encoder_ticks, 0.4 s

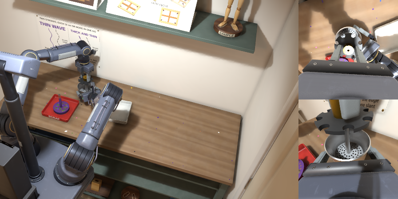R joints -9 72 7 84 135 28 -1, 625 121 44, 57 72 -40, 78 -62 0, 107. L joints 2 60 32 54 -47 82 -165, 626 125 152, 0 0 -100, -22 -98 0, 42. Torso joints 512. Base. Camera -615 -737 1520, 66 23 -72, 41 -91 8
1947,2862,2132,3008,3581,2367,2040,107,2076,2727,2416,2660,1512,2982,176,42,512,0,0,2048

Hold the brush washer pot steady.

1945,2862,2132,3008,3582,2366,2039,97,2039,2710,2323,2660,1586,2953,706,42,512,0,0,2048
